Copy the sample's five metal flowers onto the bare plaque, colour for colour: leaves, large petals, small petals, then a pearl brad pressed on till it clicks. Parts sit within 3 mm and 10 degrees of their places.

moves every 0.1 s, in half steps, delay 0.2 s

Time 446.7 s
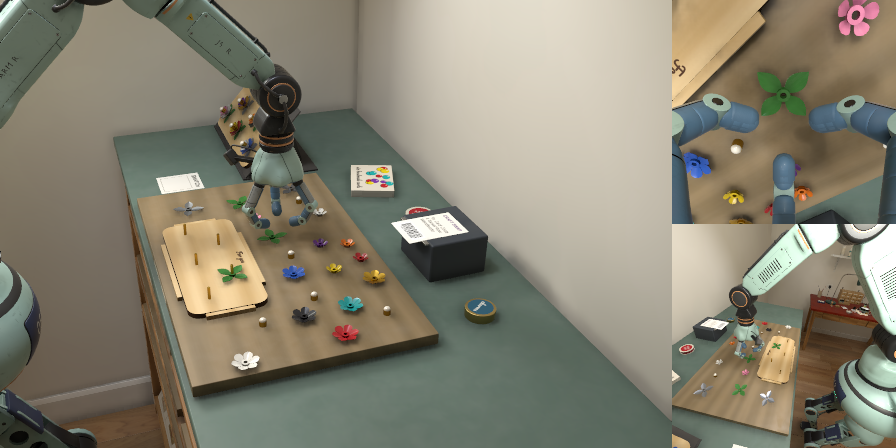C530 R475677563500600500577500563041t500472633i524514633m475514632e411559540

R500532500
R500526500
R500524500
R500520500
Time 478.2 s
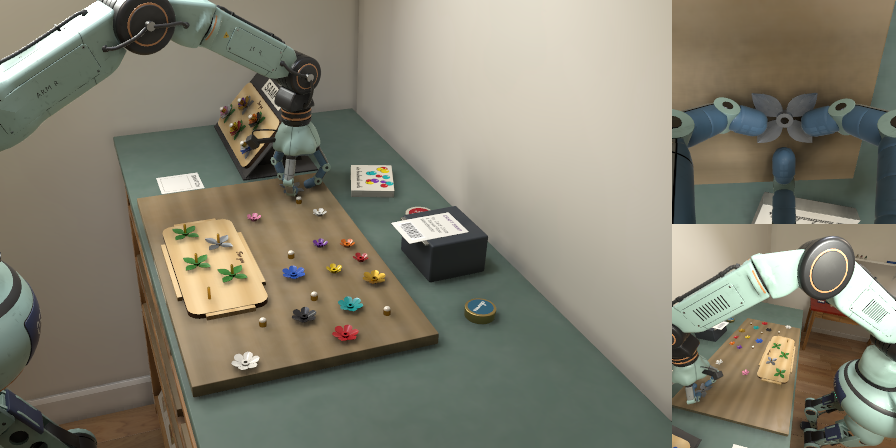C530 R481687614500600500524500597030t500476633i520512633m482510633e419585566

Rm505497500
Rm505497500
Rm505497500
Rm505497500
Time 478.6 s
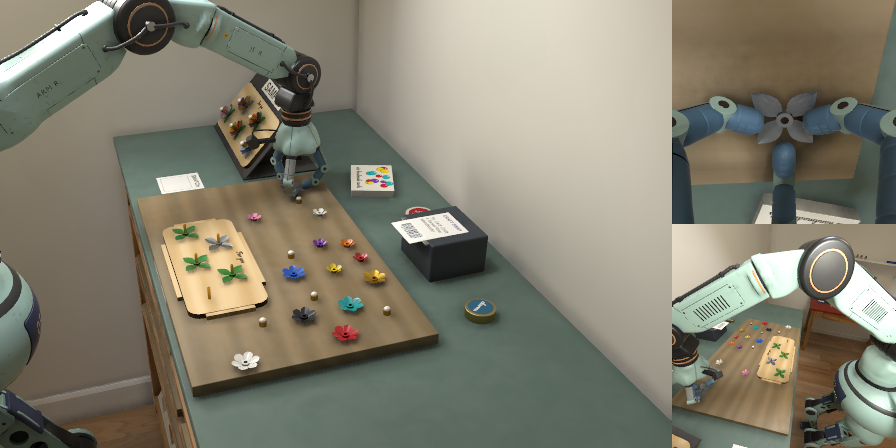C530 R481687614500600500524500597026t500475633i521512633m487507633e419585566

Rm505497500
Rm505497500
Rm505497500
Rt500504499i496498499m503499498
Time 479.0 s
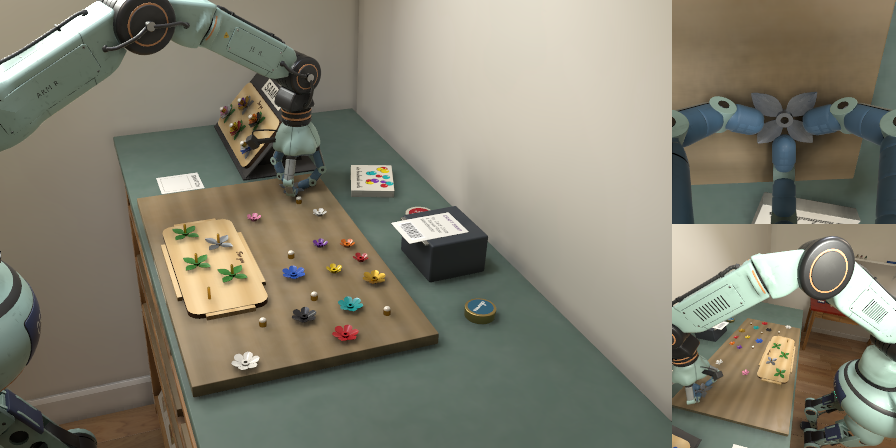C530 R481687614500600500524500597022t500475633i521512633m493504633e419585566

Rt500507498i493496497m504498495
Rt500507498i492496497m504497495
Rt500504499i495498498m504498496
Ri496498498m504497496
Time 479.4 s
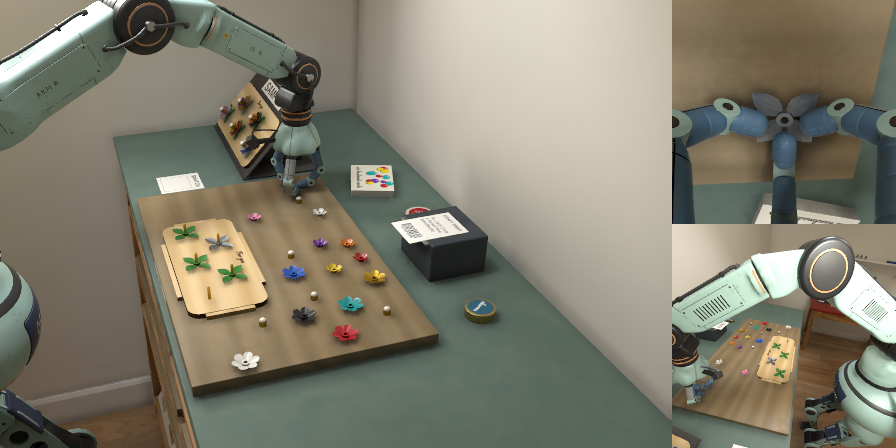C530 R481687614500600500524500597017t500479632i518511632m494504633e419585566

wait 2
R500478500
R500452498
R496428488
R491420470500498500500t500505498i495497498m506496496
